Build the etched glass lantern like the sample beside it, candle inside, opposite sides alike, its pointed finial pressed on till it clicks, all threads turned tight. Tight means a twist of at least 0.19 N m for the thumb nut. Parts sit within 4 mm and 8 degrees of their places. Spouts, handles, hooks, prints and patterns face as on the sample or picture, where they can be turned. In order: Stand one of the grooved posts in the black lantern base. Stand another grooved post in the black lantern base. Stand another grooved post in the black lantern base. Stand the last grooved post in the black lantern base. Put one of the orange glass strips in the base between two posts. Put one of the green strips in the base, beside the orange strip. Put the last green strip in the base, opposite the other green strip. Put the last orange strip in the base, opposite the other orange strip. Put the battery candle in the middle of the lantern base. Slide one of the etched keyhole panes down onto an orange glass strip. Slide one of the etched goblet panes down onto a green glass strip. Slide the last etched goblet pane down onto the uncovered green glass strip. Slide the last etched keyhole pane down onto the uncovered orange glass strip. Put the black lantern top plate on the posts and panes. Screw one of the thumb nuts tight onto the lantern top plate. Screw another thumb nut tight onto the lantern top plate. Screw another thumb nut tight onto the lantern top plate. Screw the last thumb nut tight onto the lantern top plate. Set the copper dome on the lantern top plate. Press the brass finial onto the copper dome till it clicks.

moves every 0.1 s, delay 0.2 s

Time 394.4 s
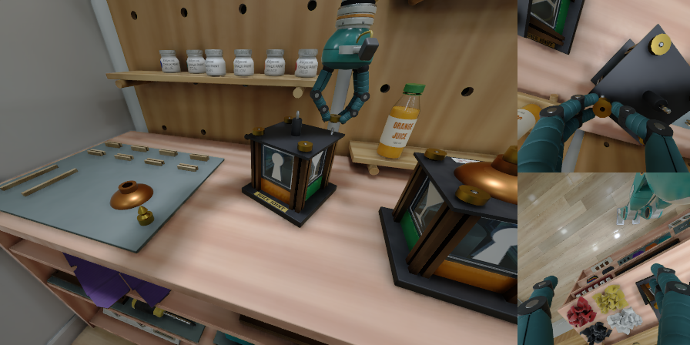C532 R586485199500600500430500571126t500425646i512574647m488574647e587440126 L541529354501600500400501503017t500518645i512485646m488482646e469467334 E545532

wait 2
L500502500501499499500
L500505500501499498500
L500506500501500498500
L500506500
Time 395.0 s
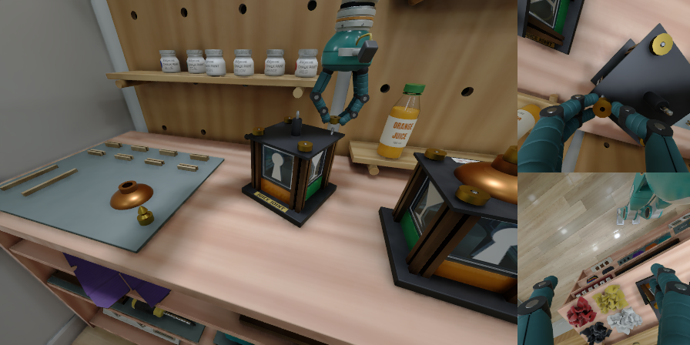C532 R586485198500600500430500571126t500425646i512574647m488574647e587440126 L541530354502600501400502502017t500518645i512485646m488482646e468468334 E545532

L500506500
L500507499
L500507500
L500506500
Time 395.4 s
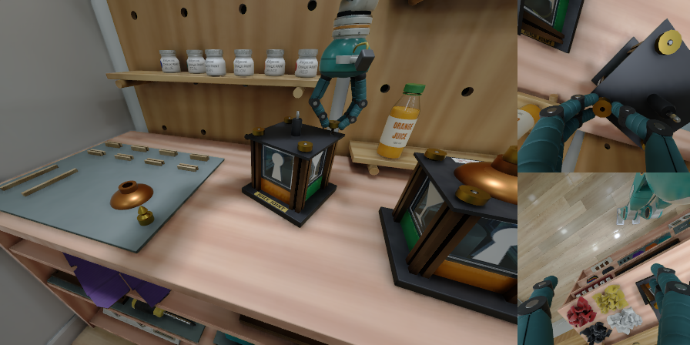C532 R586485198500600500430500571126t500425646i512574647m488574647e587440126 L541532354503600502400503502017t500518645i512485646m488482646e467469334 E545532

hold
hold
hold
L499501501500514500500
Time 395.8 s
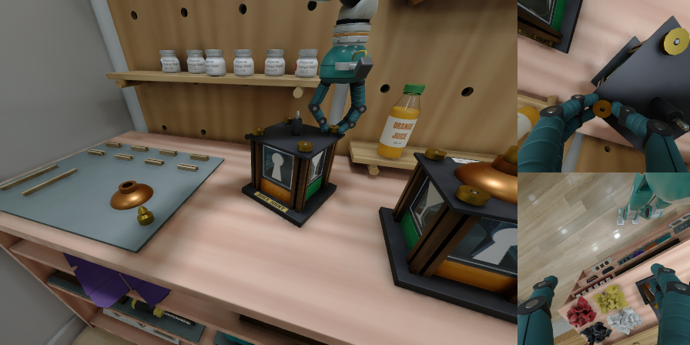C532 R586485198500600500430500571126t500425646i512574647m488574647e587440126 L541534354503600502400503502017t500518645i512485646m488482646e467470334 E545532

L499501501500529500500
L500501501500541500500
L500501501500548500500
L500501501500552500500
